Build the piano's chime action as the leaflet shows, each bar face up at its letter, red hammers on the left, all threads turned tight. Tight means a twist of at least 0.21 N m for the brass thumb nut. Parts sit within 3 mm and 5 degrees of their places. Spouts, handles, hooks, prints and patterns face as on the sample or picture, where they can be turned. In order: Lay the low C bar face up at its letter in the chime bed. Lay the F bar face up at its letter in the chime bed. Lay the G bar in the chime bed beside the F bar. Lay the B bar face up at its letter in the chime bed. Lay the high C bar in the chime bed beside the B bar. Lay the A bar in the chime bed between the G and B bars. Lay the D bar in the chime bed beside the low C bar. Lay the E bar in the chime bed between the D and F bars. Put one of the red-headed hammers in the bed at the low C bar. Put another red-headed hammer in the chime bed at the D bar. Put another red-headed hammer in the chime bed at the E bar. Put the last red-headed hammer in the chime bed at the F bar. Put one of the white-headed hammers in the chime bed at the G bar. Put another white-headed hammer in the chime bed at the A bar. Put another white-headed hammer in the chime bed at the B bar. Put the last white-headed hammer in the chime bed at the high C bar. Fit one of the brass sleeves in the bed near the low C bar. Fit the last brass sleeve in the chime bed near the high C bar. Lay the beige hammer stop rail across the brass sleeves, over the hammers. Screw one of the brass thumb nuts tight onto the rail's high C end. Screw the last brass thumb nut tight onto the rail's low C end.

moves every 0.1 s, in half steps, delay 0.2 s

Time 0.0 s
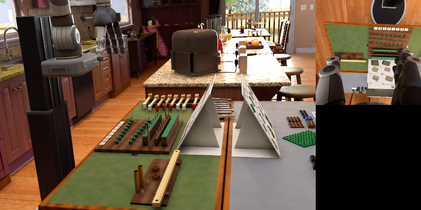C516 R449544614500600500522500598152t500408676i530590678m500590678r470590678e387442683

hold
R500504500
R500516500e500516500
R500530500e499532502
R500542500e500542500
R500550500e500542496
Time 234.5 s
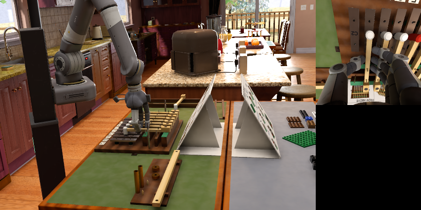C516 R473634637504600507518492598016t500479676i530518678m500518679r470517679e431478660

hold
hold
R500492500
R500480500
R500460509500498500500m500500499
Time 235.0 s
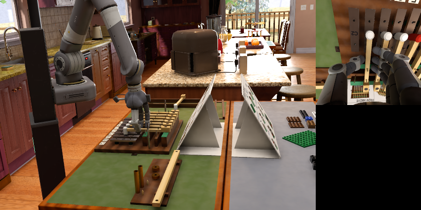C516 R473633637504600507518492598020t500477676i530520678m500520679r470520679e430478660

R497436521500494500500
R495432545499488502500
R494444575499480502500
R497462595499474502500r500500499
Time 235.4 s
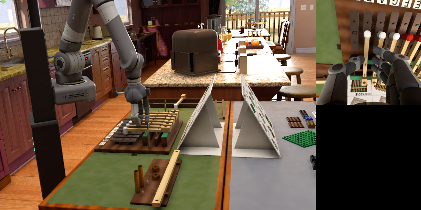C516 R473623640504600507515493599019t500477676i530520678m500520678r470520679e421472668

R499478603499470502500
R504488608500468500500
R505492609500468500500
R510496609500468500500
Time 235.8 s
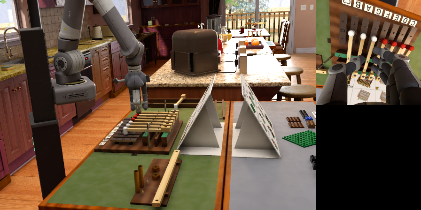C516 R472616658502600506498494600020t500477676i530520678m500520678r470520678e414469676

R514500606500468500500
R519502605500468500500
R523502605500468500500
R528504605500468500500
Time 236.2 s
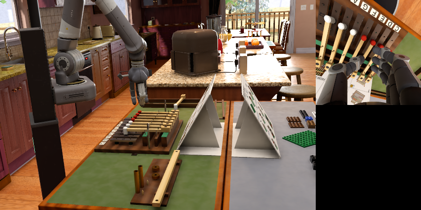C516 R475615685501600505471496596020t500477676i530520678m500520678r470520678e414468683

R532506605500466500500
R534508602502466501500
R538508600502466501500
R543510598500468500500
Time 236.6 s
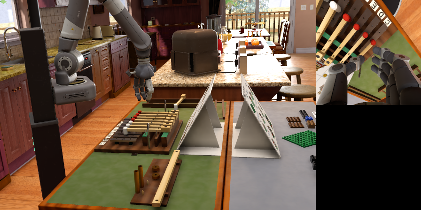C516 R481616708499600504448496585020t500477676i530520678m500520678r470520678e423471688

R549510596500468500500
R550512595502468501500
R555512590502468501500
R558514588500468500500
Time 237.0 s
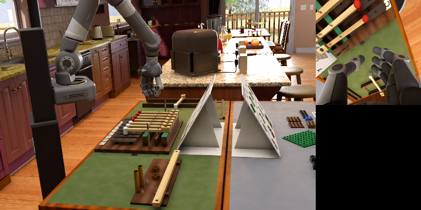C516 R491618730497600503428496569020t500477676i530520678m500520678r470520678e437478694

R561516587500468500500
R565518585503470499500
R567520581503470499500
R567522577502470501500
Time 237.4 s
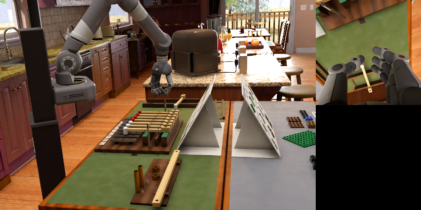C516 R504621749495600502413495550020t500477676i530520678m500520678r470520678e451489702

R565524571500472500500
R559528558501478498500
R544528543503482499500
R529526526503488499500
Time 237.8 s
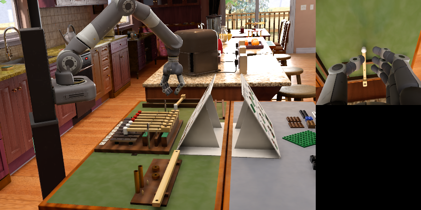C516 R517626764494600501405494532020t500477676i530520678m500520678r470520678e461500709

R515520513
R505512503
R500506500
R501502498
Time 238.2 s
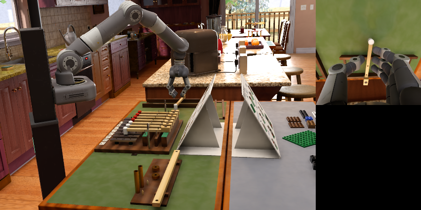C516 R524632771493600501403493523020t500477676i530520678m500520678r470520678e467510714

hold
hold
hold
R498510508498502499500
R494522515498506499500
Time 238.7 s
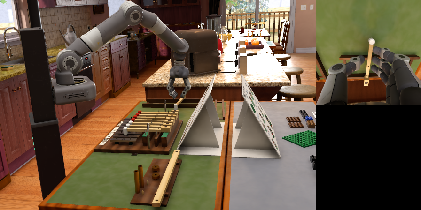C516 R524632771494600502403494523020t500477676i530520678m500520678r470520678e467510714

R492534518500510500500
R493540517500510500500
R497538510
R500530504
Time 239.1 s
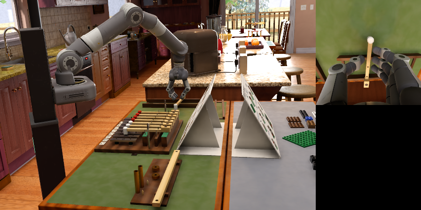C516 R523636773494600501404494527020t500477676i530520678m500520678r470520678e467513716

R500522500
R500514500
R500508500
hold
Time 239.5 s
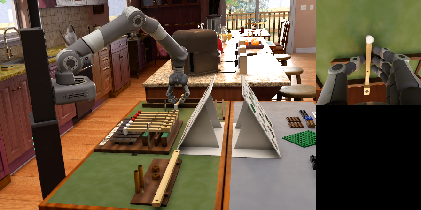C516 R523644775494600501405494529020t500477676i530520678m500520678r470520678e469517718

hold
hold
Rt500506500i500495500m500495500r500496500
hold
Rt500506500i500495500m500495500r500496500
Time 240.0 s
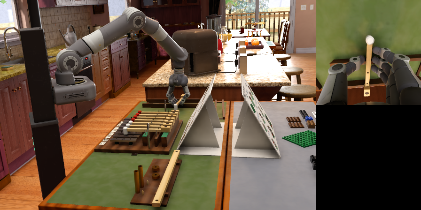C516 R523645775494600501405494529020t500477676i530520678m500520678r470520678e469517718

Rt500503500i500494500m500495500r500496500
Rt500502499i500499500m500499500r500501500
Rt500505498i500498499m500499499r500499499
Rt500507497m500498499r500498499
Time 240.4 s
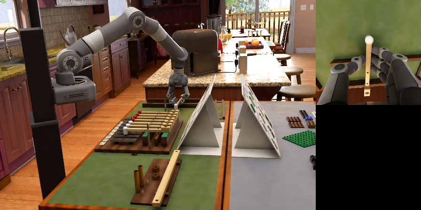C516 R523644775494600501405494529011t500481677i530515679m500516679r470516678e469517718

hold
R498496499i500497499m500497499r500497499
R498490499
R500482500m500496499
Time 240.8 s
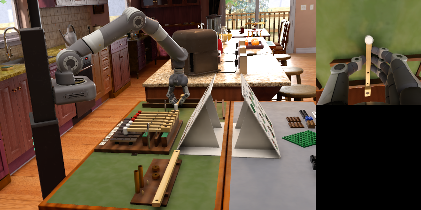C516 R523645775494600501405494529011t500482676i530516679m500516678r470517678e469517718

R500470500
R500468500
R500474500
R500486500
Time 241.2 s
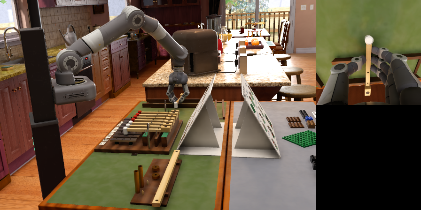C516 R523640775494600501405494529010t500483676i530515678m500516678r470517678e468514717

hold
hold
hold
R500486500
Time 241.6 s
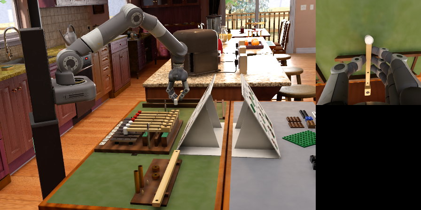C516 R523637775494600501405494529010t500483676i530515678m500516678r470517678e467513717

R498470495500502500500
R491448479500506500500
R484434459500512500500
R478430437500518500500
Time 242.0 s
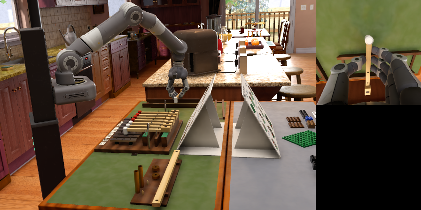C516 R523633774494600501405494530010t500483676i530515678m500516678r470517678e466511717

R470438419500522500500
R466450410500526500500
R463460406500528500500
R464470401500530500500
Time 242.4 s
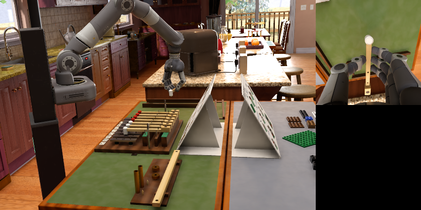C516 R516617757496600503411495546010t500483676i530515678m500516678r470517678e455493704

R463476399500530500500
R463480399499528502500
R463482399499528502500
R463486399500530500500
